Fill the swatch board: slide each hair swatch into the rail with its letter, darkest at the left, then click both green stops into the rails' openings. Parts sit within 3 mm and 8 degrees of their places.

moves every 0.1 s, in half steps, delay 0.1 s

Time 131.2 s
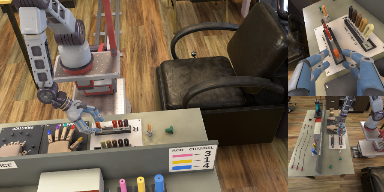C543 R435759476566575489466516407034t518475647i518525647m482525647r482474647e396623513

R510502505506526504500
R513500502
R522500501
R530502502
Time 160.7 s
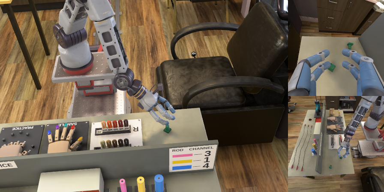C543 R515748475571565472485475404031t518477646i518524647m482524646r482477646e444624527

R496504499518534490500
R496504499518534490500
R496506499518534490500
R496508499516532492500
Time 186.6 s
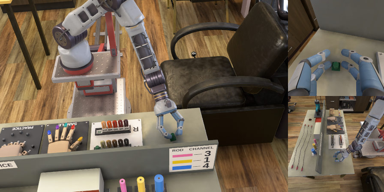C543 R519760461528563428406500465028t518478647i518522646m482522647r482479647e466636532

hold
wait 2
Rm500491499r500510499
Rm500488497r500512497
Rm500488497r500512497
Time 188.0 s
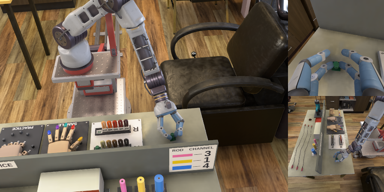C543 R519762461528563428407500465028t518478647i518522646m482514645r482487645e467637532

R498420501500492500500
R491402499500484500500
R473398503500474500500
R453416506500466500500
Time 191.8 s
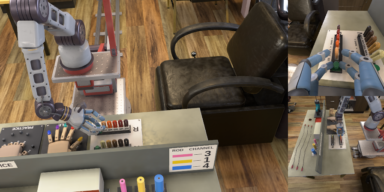C543 R439759474577563511515499401029t518478647i518522646m482514645r482487645e395632504

R500498500
hold
hold
hold
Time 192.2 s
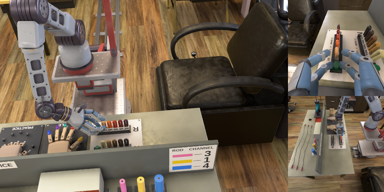C543 R439759474577563511515499401029t518478647i518522646m482514645r482487645e395632504

hold
hold
R500506500
R500512500
R500516500
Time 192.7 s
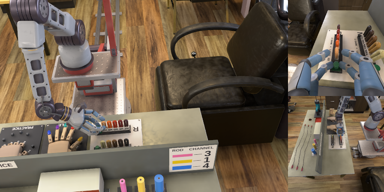C543 R439759474577563511515499401029t518478647i518522646m482514645r482487645e395632503

R498514501
R500516500
R500518500
R500520500
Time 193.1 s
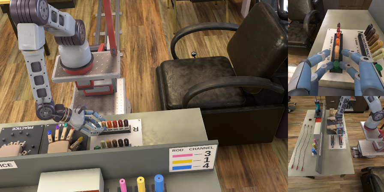C543 R439760474577563511515499401029t518478647i518522646m482514645r482487645e394633502

hold
R498522501
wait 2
R498512501
R498504501
R498498501
R498494501
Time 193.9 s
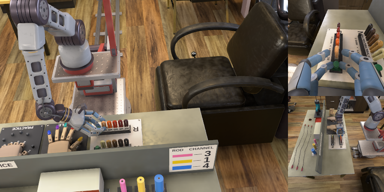C543 R439760474577563511515499401029t518478647i518522646m482514645r482487645e395633502

R497494499
R497494499
hold
hold
Rm500493498r500506498
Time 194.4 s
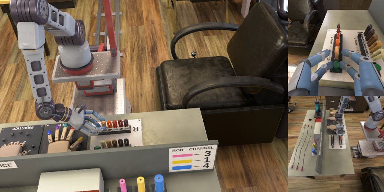C543 R439760474577563511515499401029t518478647i518522646m482514645r482487645e395632503

Rm500499500r500501500
R500496500t500499500m500501500r500499500
Ri500501500
Rt500498500i500502500m500501499r500499499
Rt500498500i500503500m500501499
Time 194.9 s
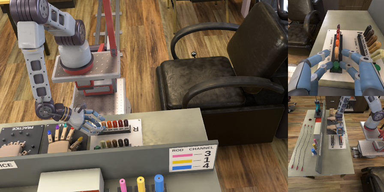C543 R439759474577563511515499401030t518477647i518523646m482515646r482485646e395632503

Rt500495500i500506500m500505500r500495500
Rt500492500i500508500m500513501r500487501
Rm500513501r500487501
Rt500497500m500510501r500489501
Ri500501500
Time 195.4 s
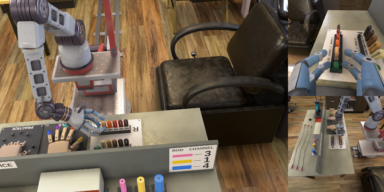C543 R439759474577563511515499401045t518469647i518530647m482525646r482475646e395632503

Rt500501500m500503500
R500490500
R500470500
R497440503498502501500
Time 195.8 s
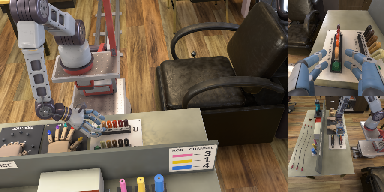C543 R439759474577563511515499401046t518469647i518531647m482530646r482470647e395631504

R494412508499506503500
R490400525501514504500
R483402542503524508500
R475416555501528510500
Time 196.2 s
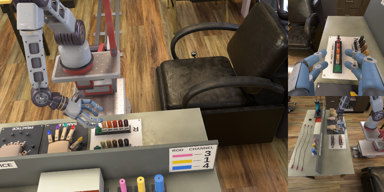C543 R438743476576565507510499401046t518469647i518531647m482531646r482470647e395620517

R472434560501528508500
R474456553502522506500
R480472541501514504500
R489484523
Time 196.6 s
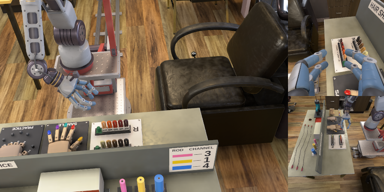C543 R433729487572569493491499400046t518469647i518531647m482531646r482470647e395606542

R495492510
hold
hold
hold
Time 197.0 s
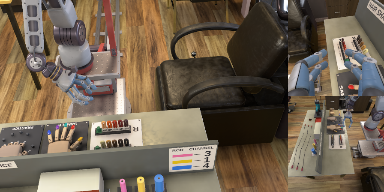C543 R431727490572569491489500401046t518469647i518531647m482531646r482470647e396604547

hold
hold
hold
hold
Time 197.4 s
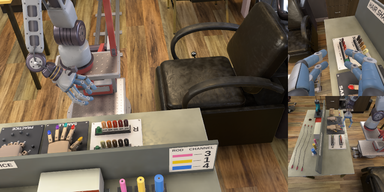C543 R431727490572569492489500401046t518469647i518531647m482531646r482470647e395605547

hold
hold
hold
hold
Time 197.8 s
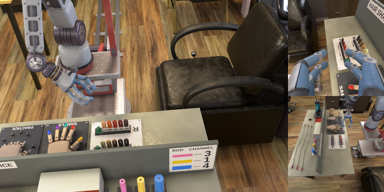C543 R431727490572569492489500401046t518469647i518531647m482531646r482470647e395605547

done
